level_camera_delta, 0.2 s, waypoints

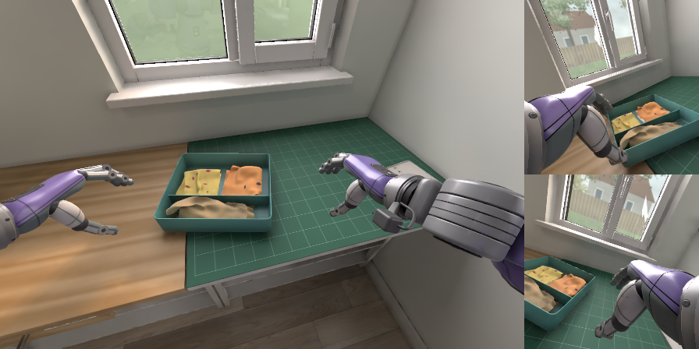R 144 321 277, -33 89 31, -6 -34 94, 80, tips 15 0 124, 21 94 125, 4 94 125, -13 95 122. L -278 312 232, 38 86 35, -1 38 -93, 80, tips 15 0 124, 21 -94 126, 4 -95 125, -13 -95 122. Base. Head 2 45. Camera 514, 0 71 71, 100 0 0

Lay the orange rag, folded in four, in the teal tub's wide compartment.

done
